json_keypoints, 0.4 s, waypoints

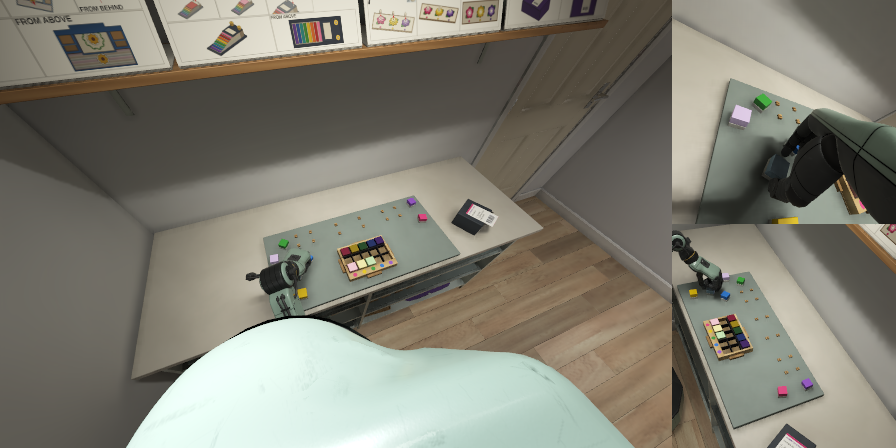R 489 -74 53, 0 -1 -100, 78 -63 0, 24, tips 19 26 148, 20 87 150, 8 53 89, -13 48 80. Base. Camera 96 -34 826, 54 -28 -79, -46 -89 0
{"arm": {"points": [489.1, -73.6, 172.8, 471.7, -60.6, 52.8, 506.2, -88.3, 52.9], "thumb": [19.4, 26.1, 148.3], "index": [19.6, 86.6, 150.1], "middle": [7.8, 52.5, 89.4], "ring": [-13.3, 48.2, 79.7]}, "base": [0.0, 0.0, 0.000]}

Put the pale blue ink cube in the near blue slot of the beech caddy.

{"arm": {"points": [488.9, -73.6, 168.8, 475.5, -63.6, 48.7, 502.4, -85.3, 48.9], "thumb": [19.5, 32.1, 148.3], "index": [20.8, 77.2, 150.2], "middle": [7.7, 52.7, 89.7], "ring": [-13.3, 48.1, 79.6]}, "base": [-0.1, 0.0, 0.000]}
